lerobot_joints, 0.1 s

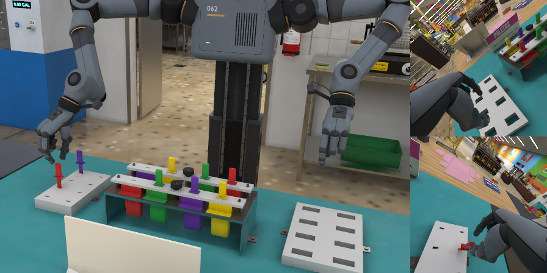R joints 50 83 -90 105 27 -46 104, 562 -405 129, 0 0 -100, 86 -51 0, 10, tips 17 28 124, 25 64 125, 6 44 74, -13 40 67. L joints 25 105 -66 131 20 -28 81, 463 337 197, 1 0 -100, -100 8 -1, 26, tips 17 -17 123, 26 -76 125, 6 -43 74, -13 -40 67. Torso joints 842. Base. Camera 1538 260 622, -91 -22 -35, -25 97 4
{"right_j1.pos": 50.2, "right_j2.pos": 82.9, "right_j3.pos": -89.9, "right_j4.pos": 105.3, "right_j5.pos": 26.8, "right_j6.pos": -46.0, "right_j7.pos": 104.0, "right_grip.pos": 10, "right_thumb_x.pos": 16.7, "right_thumb_y.pos": 27.9, "right_thumb_z.pos": 123.7, "right_index_x.pos": 25.1, "right_index_y.pos": 64.2, "right_index_z.pos": 124.7, "right_middle_x.pos": 5.6, "right_middle_y.pos": 44.1, "right_middle_z.pos": 74.5, "right_ring_x.pos": -13.1, "right_ring_y.pos": 40.1, "right_ring_z.pos": 66.7, "left_j1.pos": 24.7, "left_j2.pos": 105.0, "left_j3.pos": -66.1, "left_j4.pos": 131.2, "left_j5.pos": 20.2, "left_j6.pos": -28.5, "left_j7.pos": 80.8, "left_grip.pos": 28, "left_thumb_x.pos": 17.3, "left_thumb_y.pos": -16.7, "left_thumb_z.pos": 123.2, "left_index_x.pos": 26.2, "left_index_y.pos": -75.9, "left_index_z.pos": 124.6, "left_middle_x.pos": 5.6, "left_middle_y.pos": -43.4, "left_middle_z.pos": 74.4, "left_ring_x.pos": -13.1, "left_ring_y.pos": -40.3, "left_ring_z.pos": 66.5, "t1.pos": 842.1, "forward.pos": 0.0, "left.pos": 0.0, "turn_left.pos": 0.0}

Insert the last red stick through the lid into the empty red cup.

{"right_j1.pos": 49.3, "right_j2.pos": 82.0, "right_j3.pos": -90.1, "right_j4.pos": 104.3, "right_j5.pos": 25.4, "right_j6.pos": -45.3, "right_j7.pos": 104.0, "right_grip.pos": 10, "right_thumb_x.pos": 17.1, "right_thumb_y.pos": 27.4, "right_thumb_z.pos": 123.6, "right_index_x.pos": 25.4, "right_index_y.pos": 64.9, "right_index_z.pos": 124.7, "right_middle_x.pos": 5.6, "right_middle_y.pos": 43.9, "right_middle_z.pos": 73.8, "right_ring_x.pos": -13.2, "right_ring_y.pos": 40.1, "right_ring_z.pos": 66.8, "left_j1.pos": 24.8, "left_j2.pos": 104.9, "left_j3.pos": -66.1, "left_j4.pos": 131.2, "left_j5.pos": 20.2, "left_j6.pos": -28.5, "left_j7.pos": 80.8, "left_grip.pos": 28, "left_thumb_x.pos": 17.4, "left_thumb_y.pos": -17.1, "left_thumb_z.pos": 123.2, "left_index_x.pos": 25.6, "left_index_y.pos": -76.1, "left_index_z.pos": 124.6, "left_middle_x.pos": 5.6, "left_middle_y.pos": -43.6, "left_middle_z.pos": 73.9, "left_ring_x.pos": -13.1, "left_ring_y.pos": -40.3, "left_ring_z.pos": 66.6, "t1.pos": 842.0, "forward.pos": 0.0, "left.pos": 0.0, "turn_left.pos": 0.0}
